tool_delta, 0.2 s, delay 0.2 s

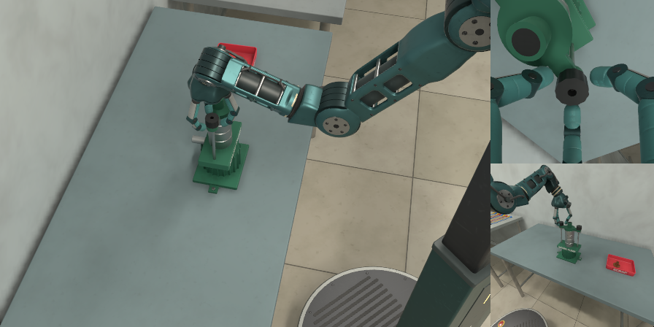R -79 1109 983, 1 100 0, 25 0 -97, 42, tips 0 -30 152, 25 14 152, -25 14 152. Base. Camera 1363, 0 79 61, 100 0 0

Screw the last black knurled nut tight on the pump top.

R501499501500499417487t500508501i493496501m507496501 B500500500
